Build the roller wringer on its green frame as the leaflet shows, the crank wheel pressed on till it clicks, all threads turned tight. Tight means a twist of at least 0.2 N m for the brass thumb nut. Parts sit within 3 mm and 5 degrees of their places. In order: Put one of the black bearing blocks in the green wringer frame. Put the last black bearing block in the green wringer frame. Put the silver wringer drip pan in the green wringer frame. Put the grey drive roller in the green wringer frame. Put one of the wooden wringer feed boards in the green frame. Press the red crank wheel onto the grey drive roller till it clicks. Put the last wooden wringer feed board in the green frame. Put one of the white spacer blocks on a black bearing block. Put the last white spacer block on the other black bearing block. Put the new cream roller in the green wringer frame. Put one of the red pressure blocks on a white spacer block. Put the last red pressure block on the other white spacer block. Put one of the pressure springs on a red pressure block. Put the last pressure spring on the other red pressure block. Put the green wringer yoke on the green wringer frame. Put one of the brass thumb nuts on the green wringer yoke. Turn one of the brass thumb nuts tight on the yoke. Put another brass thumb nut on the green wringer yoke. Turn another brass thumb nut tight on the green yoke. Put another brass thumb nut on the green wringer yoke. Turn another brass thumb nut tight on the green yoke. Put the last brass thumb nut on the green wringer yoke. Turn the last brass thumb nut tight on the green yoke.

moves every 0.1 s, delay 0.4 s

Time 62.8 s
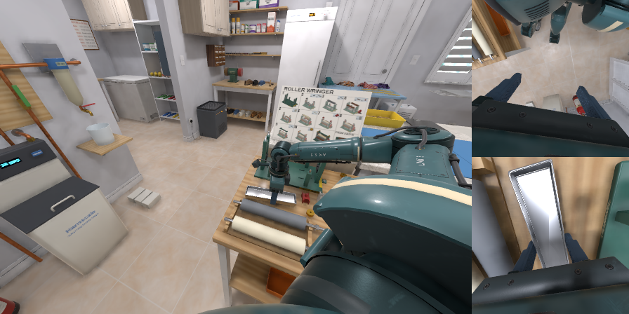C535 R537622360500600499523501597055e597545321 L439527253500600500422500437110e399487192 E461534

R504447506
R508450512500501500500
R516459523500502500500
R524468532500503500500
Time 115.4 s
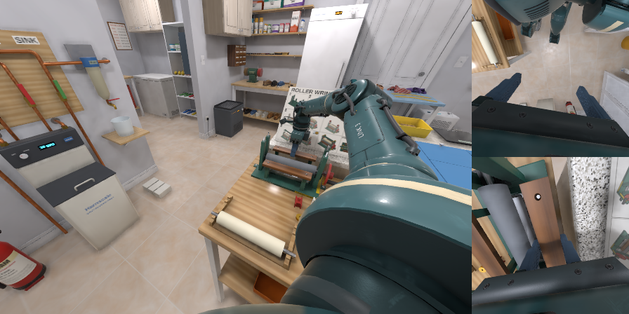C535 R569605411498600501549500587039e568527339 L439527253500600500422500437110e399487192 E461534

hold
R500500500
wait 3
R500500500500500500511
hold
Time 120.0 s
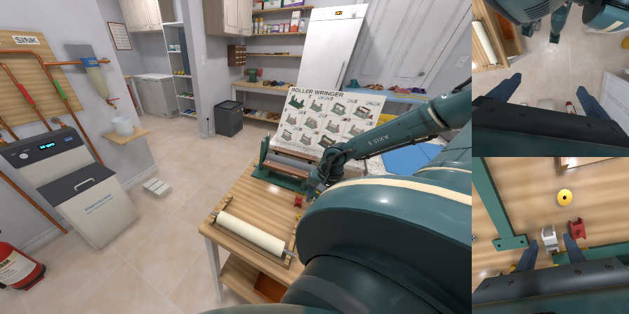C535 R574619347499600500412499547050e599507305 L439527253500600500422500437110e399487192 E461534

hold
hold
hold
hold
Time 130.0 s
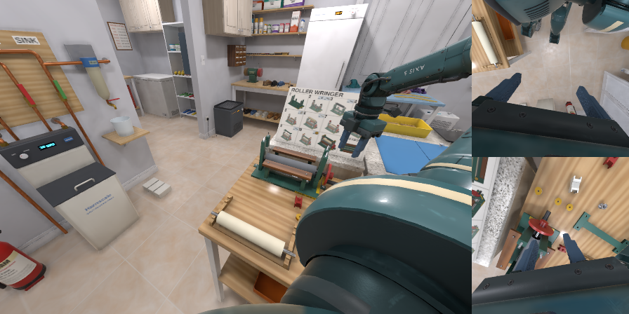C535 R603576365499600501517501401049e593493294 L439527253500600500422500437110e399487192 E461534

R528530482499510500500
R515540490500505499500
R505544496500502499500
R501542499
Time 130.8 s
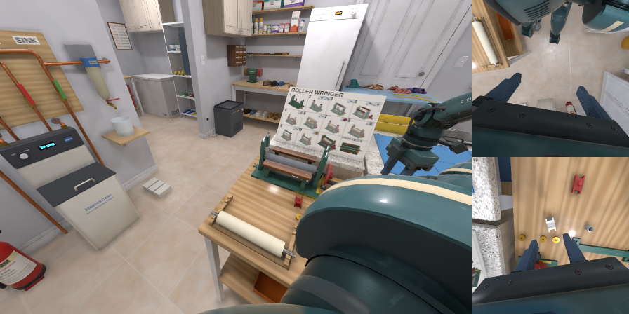C535 R627596348500600501485501401049e601500292 L439527253500600500422500437110e399487192 E461534

hold
hold
hold
R499510499500500501500
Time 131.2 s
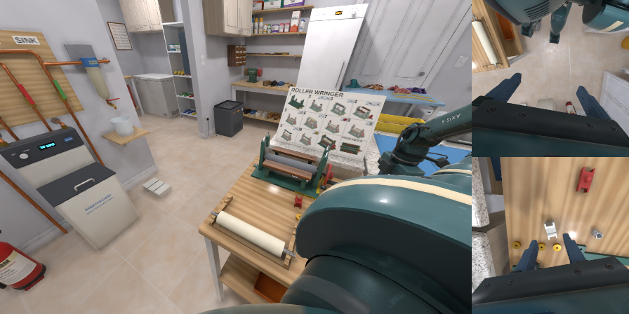C535 R627605349500600501486501401049e602503295 L439527253500600500422500437110e399487192 E461534

R499521499500499501500
R499528500500499501500
R499529500500499501500
R499525499e506516506
R500518500
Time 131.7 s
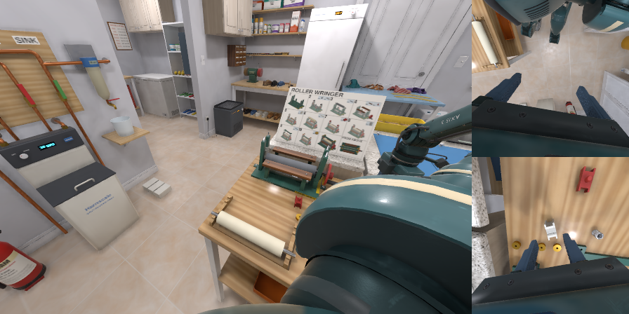C535 R627607348499600501486501401049e603506296 L439527253500600500422500437110e399487192 E461534

R500509500
R500503500
hold
R500500500500500500467
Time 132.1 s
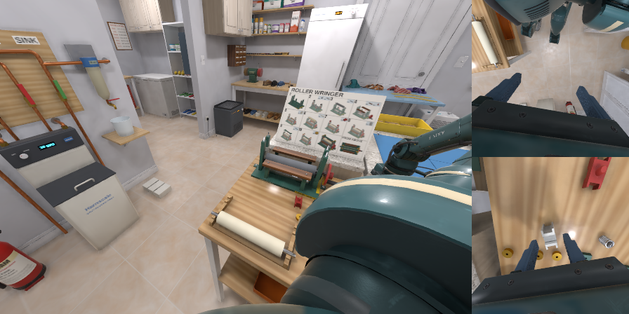C535 R627618348498600501487500401049e605512299 L439527253500600500422500437110e399487192 E461534

hold
hold
hold
hold
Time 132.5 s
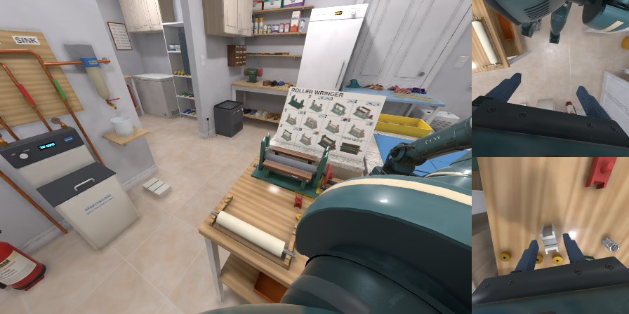C535 R627620348498600501487500401048e605512299 L439527253500600500422500437110e399487192 E461534

hold
hold
hold
R500488500
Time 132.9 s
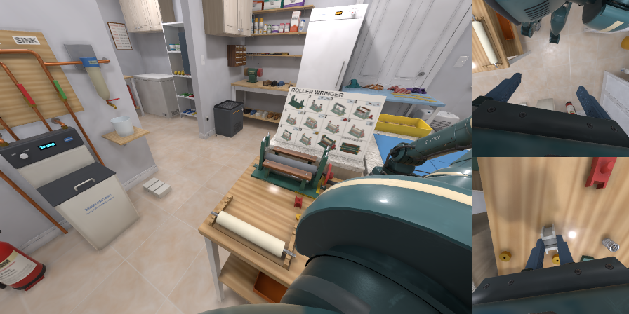C535 R627620348498600501487500401024e605512299 L439527253500600500422500437110e399487192 E461534

R498475502500498500500
R490464509500491500500
R480461516500483500500
R474460521500478500500
R472462522499476500500
R472462523500475500500
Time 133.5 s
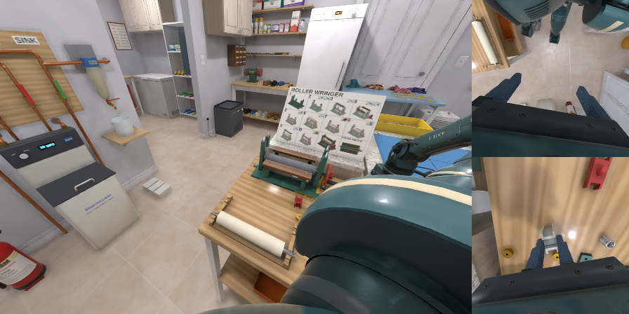C535 R626613349498600501489501401024e603507297 L439527253500600500422500437110e399487192 E461534

R472463523500475500500e497495499
R472462523500475500500
R471462524500476501500
R471463524500476501500
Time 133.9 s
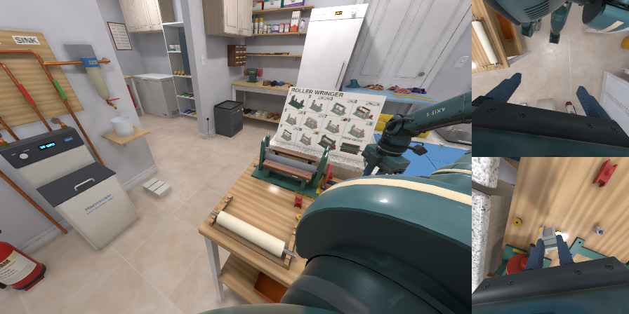C535 R615596358499600500522500402024e600501296 L439527253500600500422500437110e399487192 E461534

R471463523500475500500
R472463523500475500500
R473466523500476500500
R476482520500480501500
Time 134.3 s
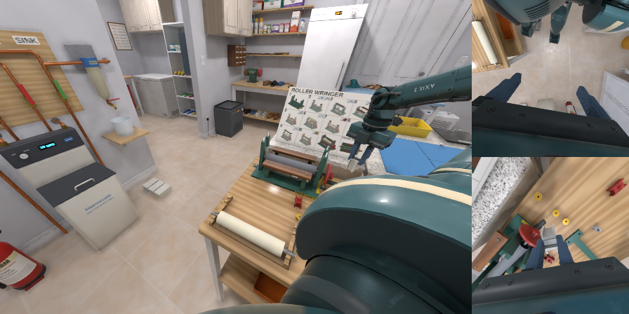C535 R603580367498600500555501417024e598500298 L439527253500600500422500437110e399487192 E461534

R481500515500484501500
R489515508500491500500
R496522503
R499519500
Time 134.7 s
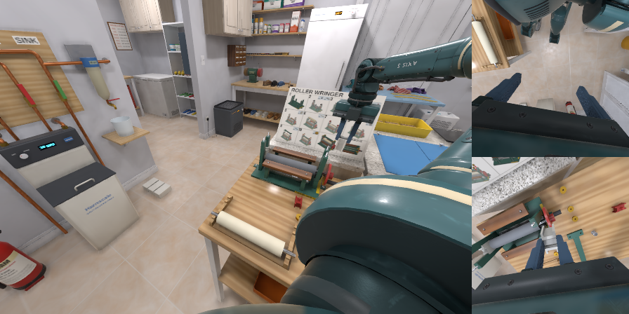C535 R591565377499600500581501442024e595501304 L439527253500600500422500437110e399487192 E461534

R500512500
R500506500
R500503500
R500501500
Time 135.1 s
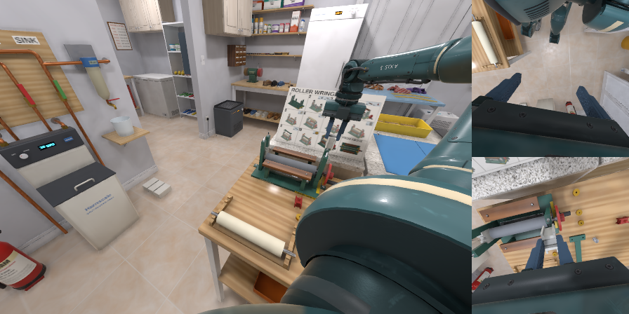C535 R587571380499600499587501451024e595504307 L439527253500600500422500437110e399487192 E461534

hold
hold
hold
hold
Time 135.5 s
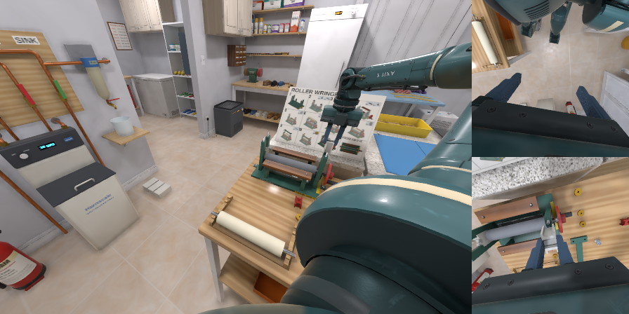C535 R587574380499600499587501451024e596505307 L439527253500600500422500437110e399487192 E461534

R500501500
R501503499500500501500
R501505498
R500506499501499501500
R500506500
R500506500500500500500
R500504500
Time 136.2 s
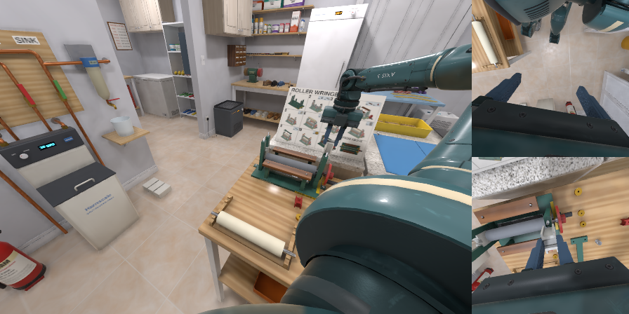C535 R588575380498600499587502451024e596505307 L439527253500600500422500437110e399487192 E461534

hold
hold
R500509500
R500519500
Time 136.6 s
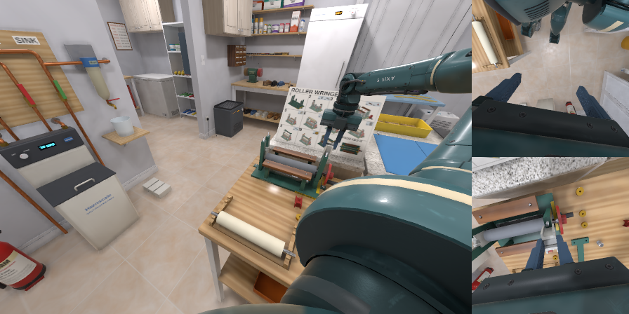C535 R587577380498600500587502451024e597506307 L439527253500600500422500437110e399487192 E461534

R500525499
R500526499
R500526500
R500525500
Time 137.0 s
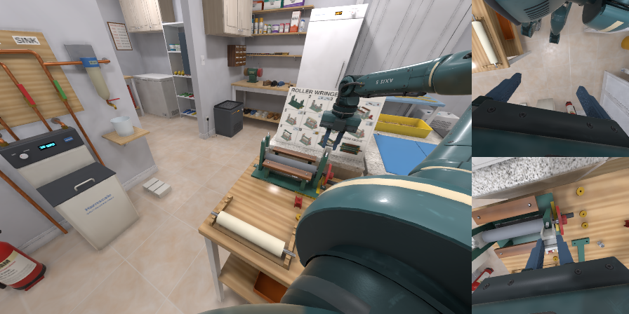C535 R588581380498600500587502451024e597507308 L439527253500600500422500437110e399487192 E461534

R500524500
R500523500
R500518500
R499512500
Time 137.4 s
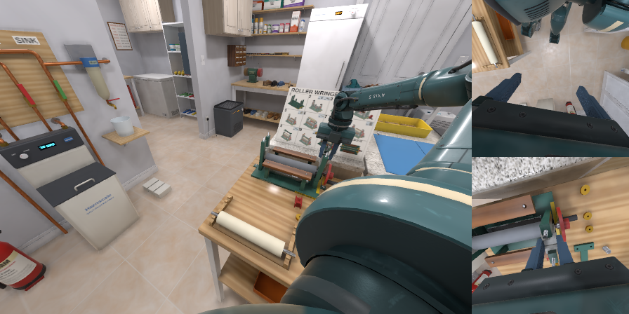C535 R587592380498600500587502451024e598511310 L439527253500600500422500437110e399487192 E461534

hold
R500501499
hold
hold
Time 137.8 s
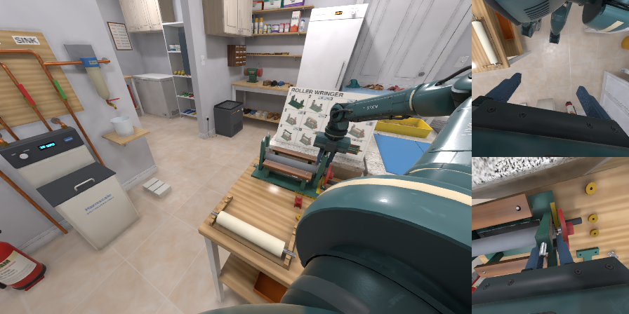C535 R587600380498600500587502451024e598514312 L439527253500600500422500437110e399487192 E461534

R499501500500500500510
R499501500500500500504
hold
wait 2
R500486501
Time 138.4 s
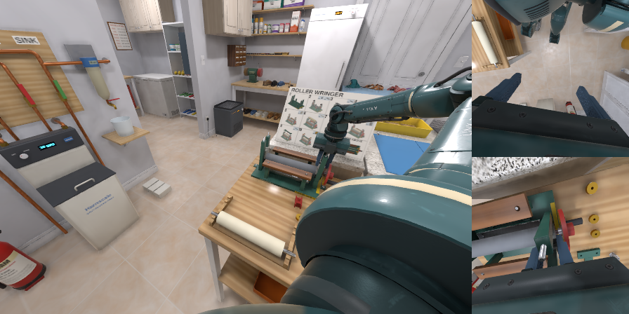C535 R587601380498600500587502451031e598515312 L439527253500600500422500437110e399487192 E461534

R500471501
R500456501
R499451499500499500500
R491454493500495500500
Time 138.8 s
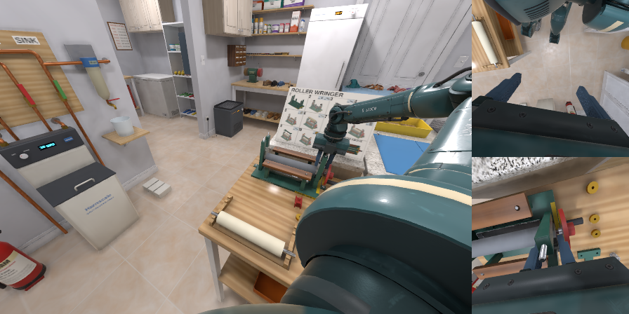C535 R587599379498600500587502451028e598514312 L439527253500600500422500437110e399487192 E461534

R481467485500489500539
R469487477499482500500
R461505470499477500500
R458514468500476500500
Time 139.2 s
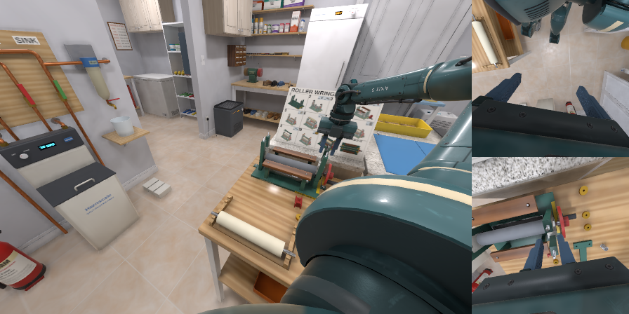C535 R586580379498600500589502454028e597506307 L439527253500600500422500437110e399487192 E461534

R457515467500475500500
R457514467500475501500
R457514467499475501500
R457514467500475501500
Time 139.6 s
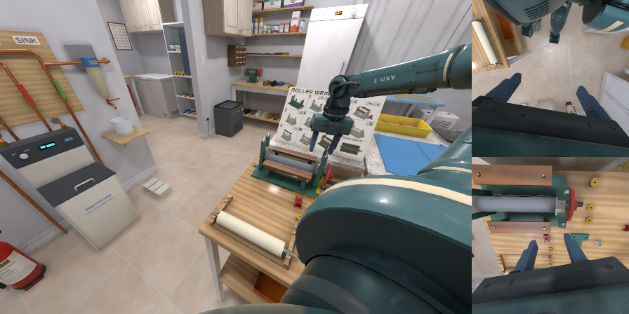C535 R571579367498600500598502482061e597501301 L439527253500600499422500437110e399487192 E461534

R457515467500475500500e500507509
R457514467500476500500
R457515467499476501500
R457515467499475501500
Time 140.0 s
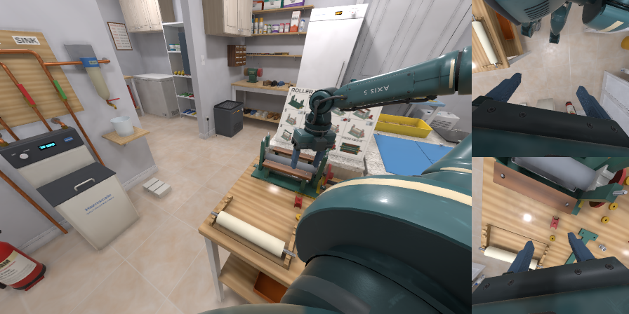C535 R553585353498600499598502519067e597501300 L439527253500600500422500437110e399487192 E461534

R457514468500476501500
R458514469500477501500
R461513470500478500500e477510533
R463512472500479500500e465497531
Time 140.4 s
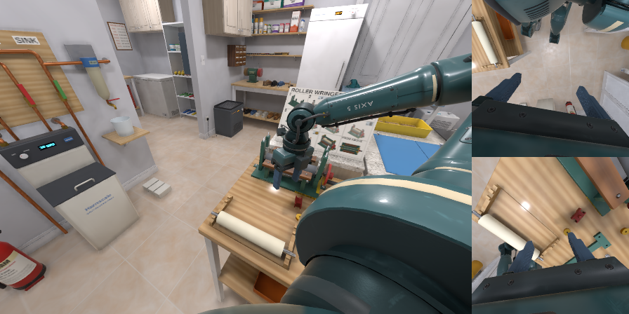C535 R535591339499600499585501553067e596505308 L439527253500600500422500437110e399487192 E461534

R463512472500479501500e455486527
R469514476499483501500e457488523
R480515484499489501500
R491510493499495501500
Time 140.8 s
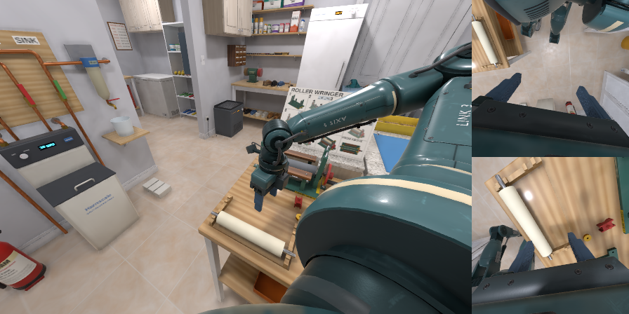C535 R518596326500600500563500578067e585509322 L439527253500600500422500437110e399487192 E461534

R497504498
R499501501
hold
hold
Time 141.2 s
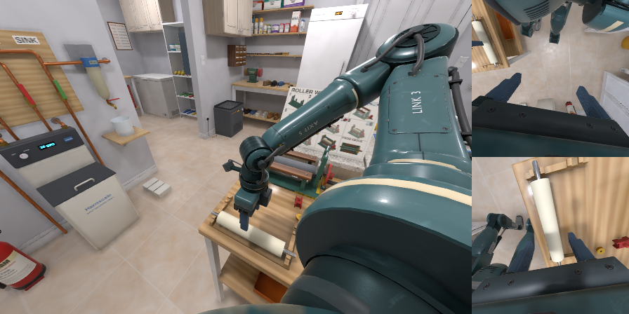C535 R509602319500600499548501588067e571505329 L439527253500600500422500437110e399487192 E461534

R501509501
R501519501501500500500
R501528501
R501532501501501500500
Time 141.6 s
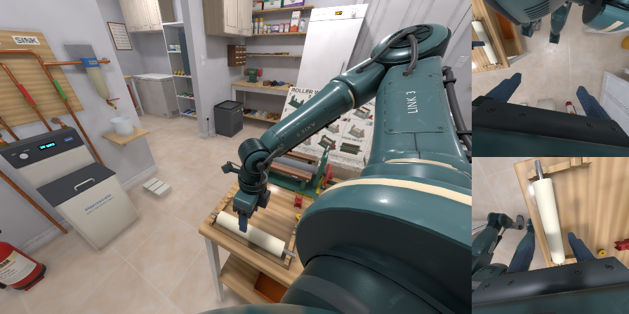C535 R509602319500600499548501588067e571505329 L439527253500600500422500437110e399487192 E461534

R501531501
R500527500
R500521500
R500516500
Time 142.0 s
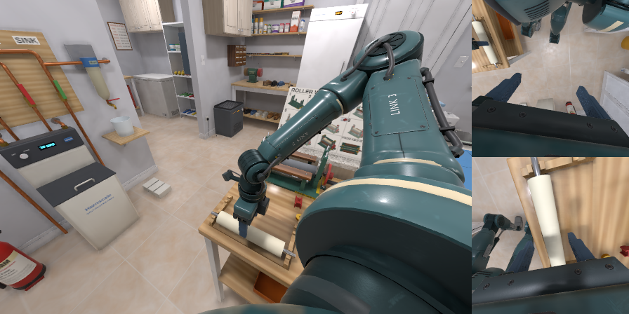C535 R509613320500600500549500587067e564509334 L439527253500600500422500437110e399487192 E461534

R500509500
hold
hold
R500500500500500500467
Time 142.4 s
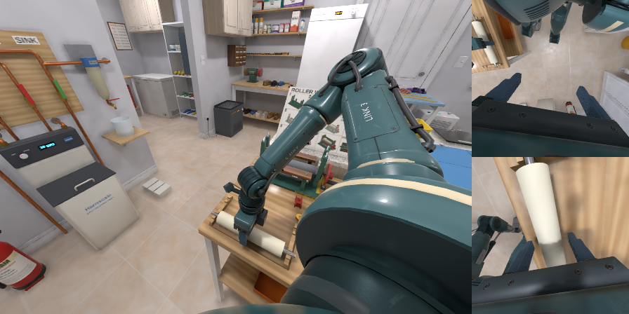C535 R510622320500600500549500587067e559514338 L439527253500600500422500437110e399487192 E461534

R500500500
hold
hold
hold
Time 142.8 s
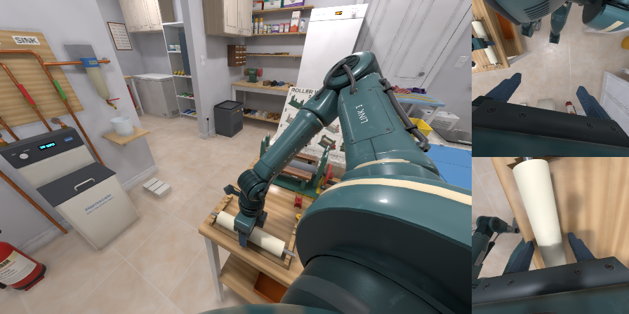C535 R509623320500600500549500587062e558515338 L439527253500600500422500437110e399487192 E461534

hold
hold
hold
R500486500
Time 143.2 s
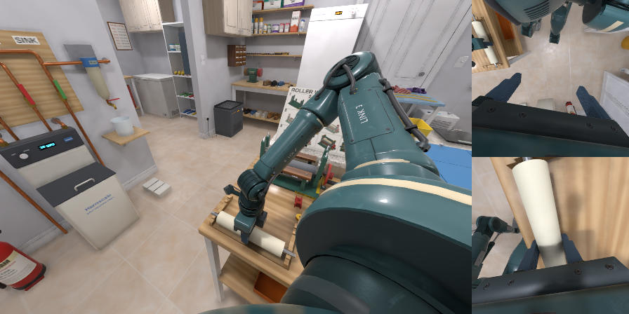C535 R509623320500600500549500587043e558515338 L439527253500600500422500437110e399487192 E461534

R501472502
R506463511501500500500
R513460521
R521465531
R526470540
R529475543
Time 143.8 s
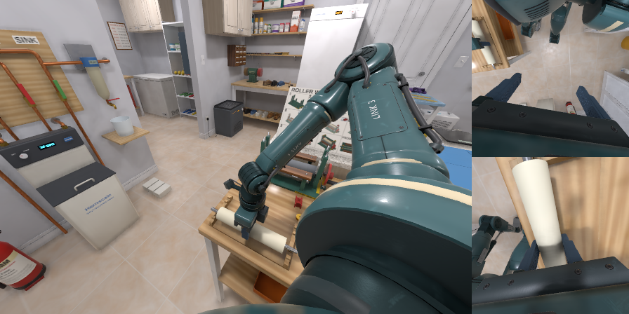C535 R511614322500600501549500587043e566510334 L439527253500600500422500437110e399487192 E461534

R529475544501500499500e530506479
R529475543e520501482
R530475544e514499485
R530475544e510499489
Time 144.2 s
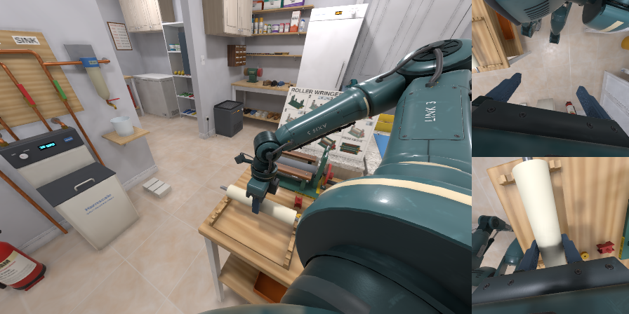C535 R521601337499600500549501587043e586512323 L439527253500600500422500437110e399487192 E461534

R530474544
R530474544
R530475543
R530474543
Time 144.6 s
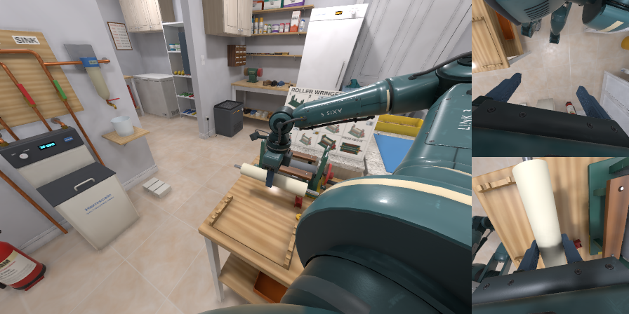C535 R533591354499600500548501587043e593512316 L439527253500600500422500437110e399487192 E461534

R530474543
R529475543
R528478542
R526489539
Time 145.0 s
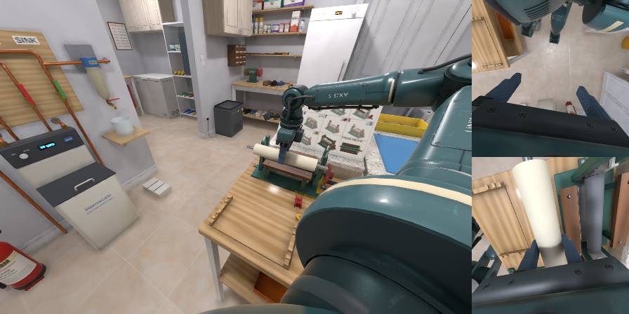C535 R545581372499600500548501588043e594513316 L439527253500600500422500437110e399487192 E461534

R522505533
R514520521
R505529509
R501532502
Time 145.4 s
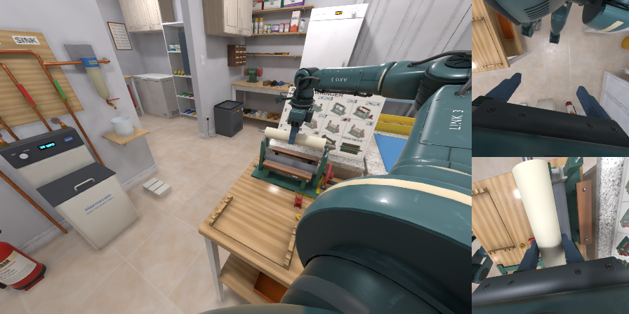C535 R557574390498600500548501588043e588513322 L439527253500600500422500437110e399487192 E461534

R500530500500500500500
R499523499
R499515499
R500506499
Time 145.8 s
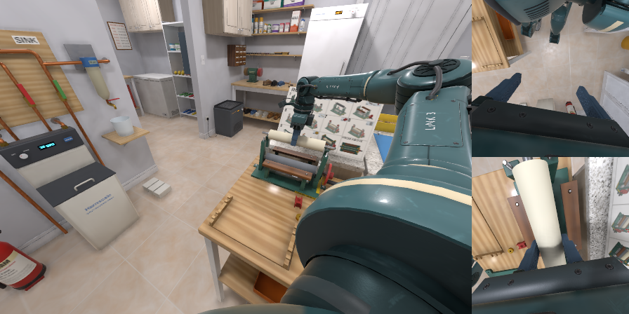C535 R561585396499600501549500587043e586518326 L439527253500600500422500437110e399487192 E461534

hold
R500498500
hold
hold
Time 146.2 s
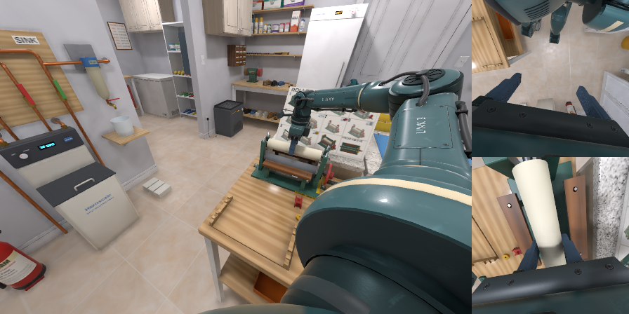C535 R560593395499600500548500587043e586520327 L439527253500600500422500437110e399487192 E461534

hold
hold
hold
R499497499
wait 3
R500499500
R500501499
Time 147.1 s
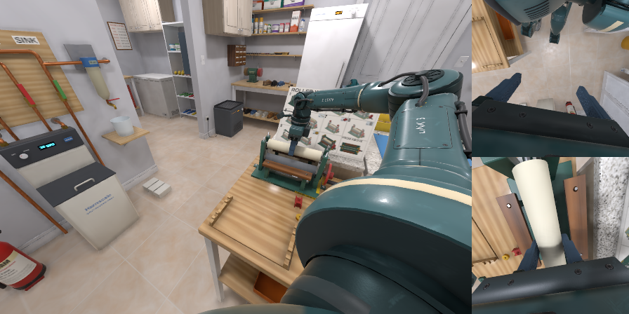C535 R560593395499600500548500587043e586520327 L439527253500600500422500437110e399487192 E461534

R500503499
R500504499
R499504499
R499503499
R500503499
R500504500
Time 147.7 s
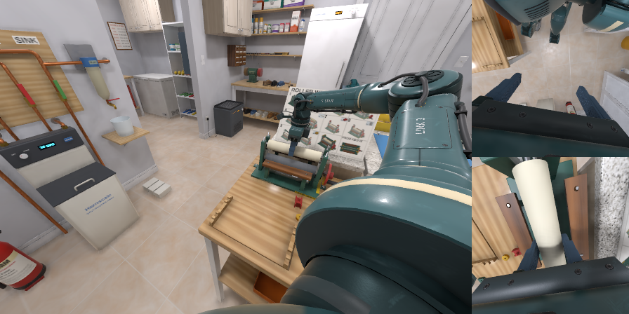C535 R560595395499600500549500587043e586521327 L439527253500600500422500437110e399487192 E461534

R500504500
R500504500
R500503500
R500504499
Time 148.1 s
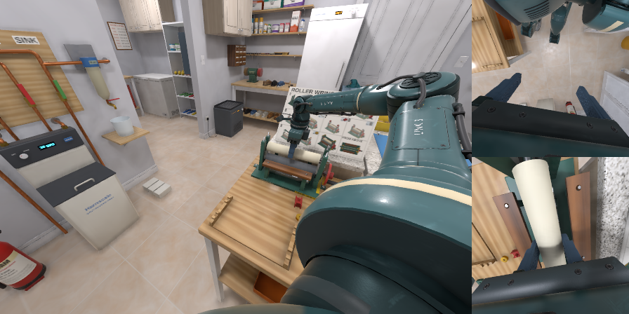C535 R560597395499600500549500587043e586522327 L439527253500600500422500437110e399487192 E461534

R499504499
hold
R500499500
hold
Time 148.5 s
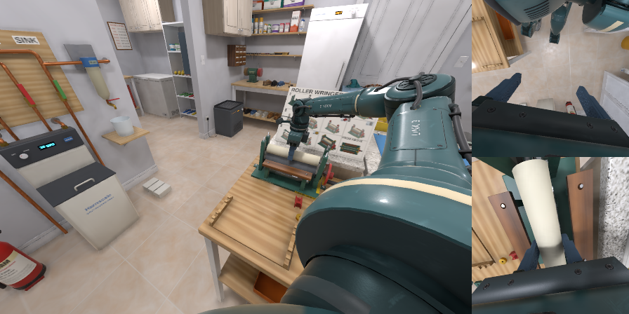C535 R560599395499600500549500587043e586522328 L439527253500600500422500437110e399487192 E461534

hold
hold
R500500500500500500510
hold
hold
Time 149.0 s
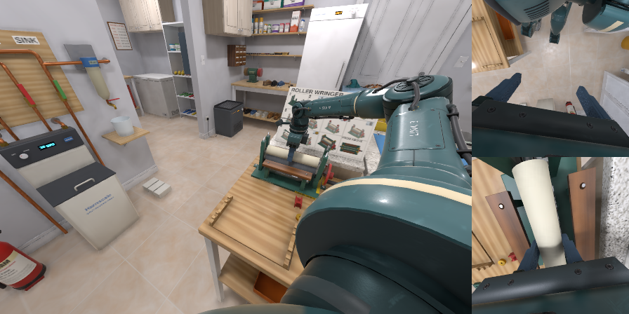C535 R560601395499600500549500587043e586523328 L439527253500600500422500437110e399487192 E461534

hold
hold
hold
hold
hold
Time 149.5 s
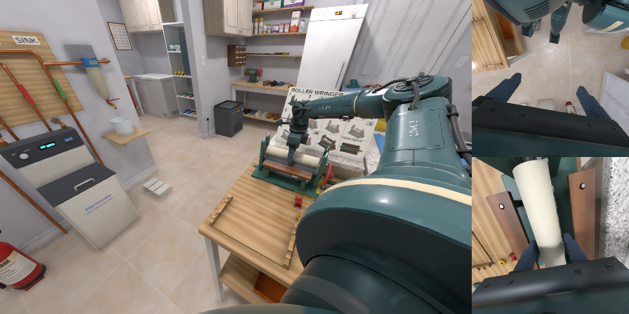C535 R560601395499600500549500587053e586523328 L439527253500600500422500437110e399487192 E461534

R500501500
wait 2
R500488500
R500474500500501500500
R500461497500504500500
R501458492500508500482
R501472482500517500500
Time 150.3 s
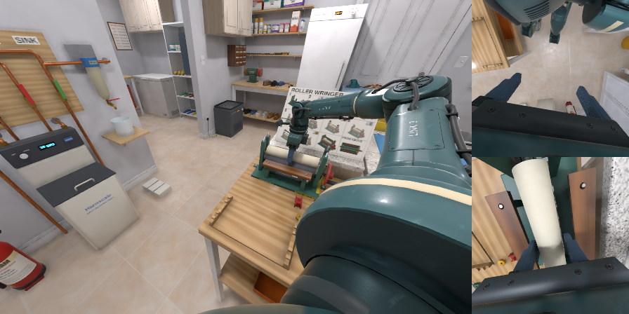C535 R560601395499600500549500587053e586522328 L439527253500600500422500437110e399487192 E461534

R500493473500527500500
R500507468499532500500
R500512466499533500500
R500514466499533500500
